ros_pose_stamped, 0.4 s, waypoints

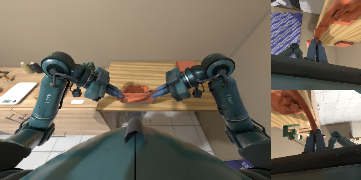R 342 -80 985, 8 72 -69, -99 1 -10, 5. L 340 64 987, 8 -70 -71, 99 0 11, 4. Base. Head 0 49. Camera 107 0 1278, 66 0 -75, 0 -100 0
right_pose: {position: {x: 0.3419, y: -0.0796, z: 0.9850}, orientation: {x: -0.663, y: 0.638, z: 0.241, w: 0.309}}
right_gripper: {position: 0.0046}
left_pose: {position: {x: 0.3403, y: 0.0636, z: 0.9868}, orientation: {x: 0.667, y: 0.641, z: -0.231, w: 0.302}}
left_gripper: {position: 0.0037}
base: {forward: 0.0000, left: 0.0000, turn_left: 0.000}
head: {pan: -0.001, tilt: 0.850}

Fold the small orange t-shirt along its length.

right_pose: {position: {x: 0.3365, y: -0.0795, z: 0.9870}, orientation: {x: -0.661, y: 0.642, z: 0.247, w: 0.300}}
right_gripper: {position: 0.0035}
left_pose: {position: {x: 0.3359, y: 0.0636, z: 0.9894}, orientation: {x: 0.664, y: 0.644, z: -0.239, w: 0.294}}
left_gripper: {position: 0.0000}
base: {forward: 0.0002, left: 0.0000, turn_left: 0.000}
